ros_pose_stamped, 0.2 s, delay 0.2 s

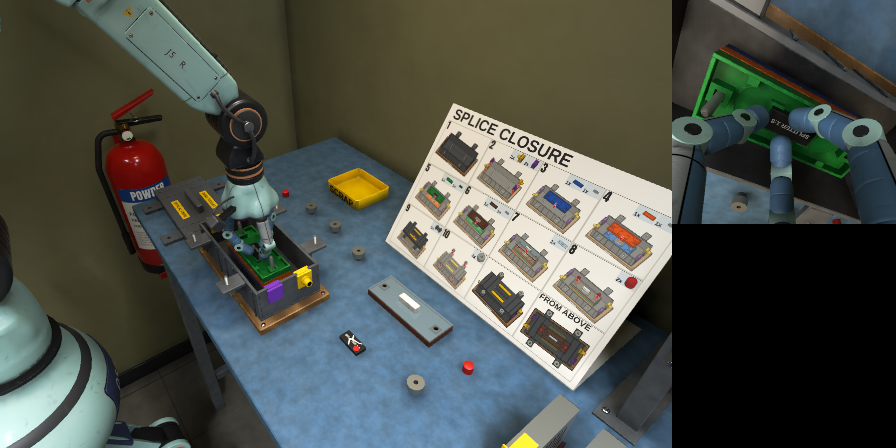R 354 -13 73, 0 0 -100, 1 100 0, 18, tips 0 -22 147, 13 5 146, -14 5 146. Base. Camera 121 -600 581, 46 66 -60, 81 -59 -2
pose: {position: {x: 0.3537, y: -0.0126, z: 0.0726}, orientation: {x: -0.006, y: -1.000, z: -0.002, w: 0.002}}
gripper: {position: 0.0182}
thumb: {thumb_x: 0.0000, thumb_y: -0.0217, thumb_z: 0.1468}
index: {index_x: 0.0135, index_y: 0.0053, index_z: 0.1455}
middle: {middle_x: -0.0142, middle_y: 0.0053, middle_z: 0.1458}
base: {forward: 0.0000, left: 0.0000, turn_left: 0.000}

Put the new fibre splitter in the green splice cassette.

pose: {position: {x: 0.3537, y: -0.0127, z: 0.0867}, orientation: {x: -0.006, y: -1.000, z: -0.002, w: 0.002}}
gripper: {position: 0.0194}
thumb: {thumb_x: 0.0000, thumb_y: -0.0207, thumb_z: 0.1468}
index: {index_x: 0.0145, index_y: 0.0063, index_z: 0.1455}
middle: {middle_x: -0.0152, middle_y: 0.0063, middle_z: 0.1458}
base: {forward: -0.0001, left: -0.0001, turn_left: 0.000}
